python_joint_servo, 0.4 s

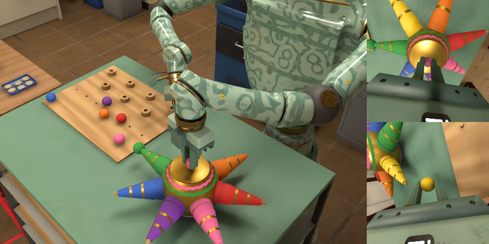R joints 35 63 -57 130 60 -56 -89, 406 -168 912, 44 49 -75, -7 -82 -57, 31. L joints 80 0 -59 55 106 -132 -92, 575 25 1013, 0 -1 -100, 12 99 -1, 16. Torso joints 355. Base. Camera 1050 468 1700, -54 -53 -65, -69 72 -2
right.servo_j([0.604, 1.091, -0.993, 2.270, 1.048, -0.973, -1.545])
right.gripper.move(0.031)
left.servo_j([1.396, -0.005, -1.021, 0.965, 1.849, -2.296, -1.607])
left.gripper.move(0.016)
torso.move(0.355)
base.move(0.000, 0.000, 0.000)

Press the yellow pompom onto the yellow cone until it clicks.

right.servo_j([0.484, 1.062, -1.058, 2.367, 0.477, -0.869, -1.879])
right.gripper.move(0.000)
left.servo_j([1.390, -0.006, -1.020, 0.964, 1.846, -2.289, -1.615])
left.gripper.move(0.000)
